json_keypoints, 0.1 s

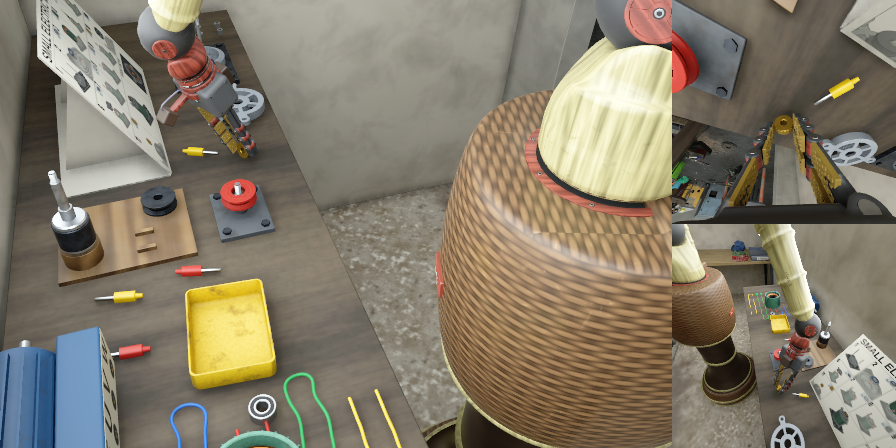R 527 -380 45, -25 -31 -92, 77 -64 0, 29. Camera 309 561 699, 4 -74 -67, -100 -4 -1
{"arm": {"points": [557.6, -342.7, 154.6, 508.3, -364.1, 44.5, 545.9, -395.6, 44.7]}}

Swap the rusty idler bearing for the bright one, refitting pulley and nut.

{"arm": {"points": [544.1, -356.4, 164.7, 509.9, -369.5, 48.7, 541.5, -393.3, 48.8]}}
